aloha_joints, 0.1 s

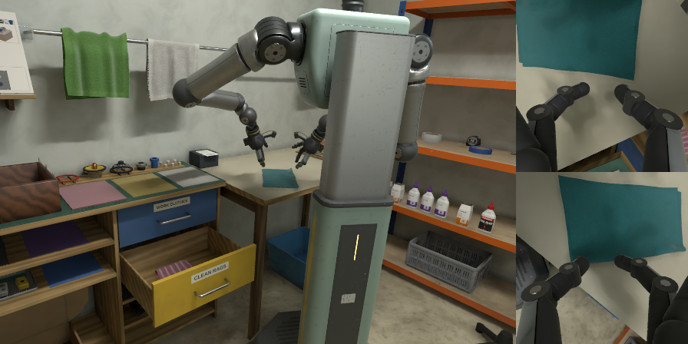R joints 2 14 -24 112 -57 -64 96, 454 -16 878, 38 36 -85, 92 -20 33, 28, tips 0 -24 145, 23 102 129, 0 22 146, -23 102 129. L joints 39 51 -64 108 -55 -25 110, 481 146 879, 23 -38 -89, -93 18 -32, 28, tips 0 24 145, 23 -103 129, 0 -22 147, -23 -103 129. Torso joints 850. Base. Camera -1007 502 1286, 93 -21 -29, -20 -98 6
[0.688, 0.891, -1.109, 1.890, -0.958, -0.428, 1.918, 0.22, 0.000, 0.024, 0.145, 0.023, -0.103, 0.129, 0.000, -0.022, 0.147, -0.023, -0.103, 0.129, 0.031, 0.240, -0.424, 1.951, -1.000, -1.124, 1.684, 0.22, 0.000, -0.024, 0.145, 0.023, 0.102, 0.129, 0.000, 0.022, 0.146, -0.023, 0.102, 0.129, 0.850, 0.000, 0.000, 0.000]

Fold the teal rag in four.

[0.727, 0.826, -1.112, 1.795, -1.009, -0.392, 1.915, 0.22, 0.000, 0.024, 0.145, 0.023, -0.103, 0.128, 0.000, -0.022, 0.147, -0.023, -0.102, 0.129, 0.072, 0.198, -0.359, 1.877, -1.115, -1.100, 1.729, 0.22, 0.000, -0.024, 0.145, 0.023, 0.102, 0.129, 0.000, 0.022, 0.146, -0.023, 0.103, 0.129, 0.850, 0.000, 0.000, 0.000]
